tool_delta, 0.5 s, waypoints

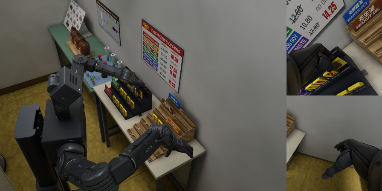R 157 938 663, 0 100 0, 98 0 19, 81, tips 13 -10 103, 18 89 104, 3 90 105, -11 90 102, -24 88 86. L -13 1162 1320, 1 100 1, -85 2 -53, 0, tips 13 -30 105, 13 -47 106, 6 -37 59, -8 -34 53, -18 -33 47. Base. Camera 1344, 0 67 74, 100 0 0

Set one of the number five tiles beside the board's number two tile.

R500500500500500500500 L497500506500500500500t501494498i501506498m500500500r500500500l500500500 B500500500
